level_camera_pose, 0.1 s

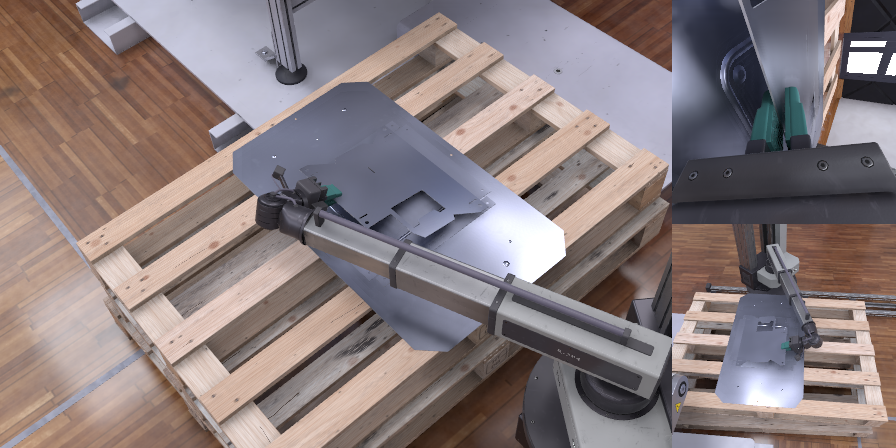R -155 1551 1271, 70 43 56, 33 -90 28, 7. Base. Camera 1978, -8 79 60, 100 9 0
R461888568570543556533410528007 B500500500

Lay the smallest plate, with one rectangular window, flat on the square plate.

R459890567567550555538413532022
